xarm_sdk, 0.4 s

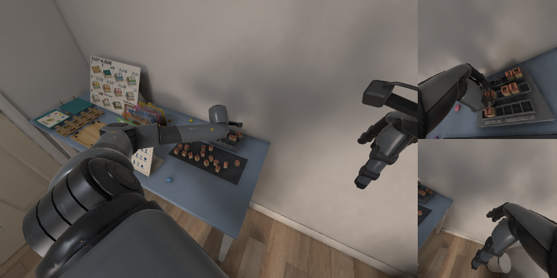R 440 -53 382, 0 0 -100, 100 0 0, 96, tips 17 -13 122, 29 106 123, 6 107 125, -18 107 121. L 622 390 44, 2 -1 -100, -86 -50 -2, 3, tips 17 -33 124, 25 -61 125, 6 -44 66, -13 -42 59. Camera 111 52 621, 53 45 -72, 65 -76 0
right.set_servo_cartesian([440.4, -52.8, 382.0, -180.0, 0.0, 90.0])
right.set_gripper_position(850)
right.move_thumb(16.8, -12.7, 121.9)
right.move_index(29.1, 106.0, 123.5)
right.move_middle(5.6, 107.0, 124.6)
right.move_ring(-18.0, 106.8, 121.1)
left.set_servo_cartesian([622.4, 389.7, 43.8, -179.1, -1.2, -59.7])
left.set_gripper_position(27)
left.move_thumb(17.2, -33.0, 123.6)
left.move_index(24.7, -60.7, 125.0)
left.move_middle(5.6, -44.5, 66.4)
left.move_ring(-13.4, -41.6, 59.0)

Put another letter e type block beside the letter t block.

right.set_servo_cartesian([440.6, -52.6, 382.0, -180.0, 0.0, 90.0])
left.set_servo_cartesian([622.4, 389.7, 42.6, -179.2, -1.1, -59.7])
left.move_thumb(16.9, -32.2, 123.5)
left.move_index(24.7, -61.3, 124.8)
left.move_middle(5.6, -44.6, 66.7)
left.move_ring(-13.4, -41.5, 58.4)
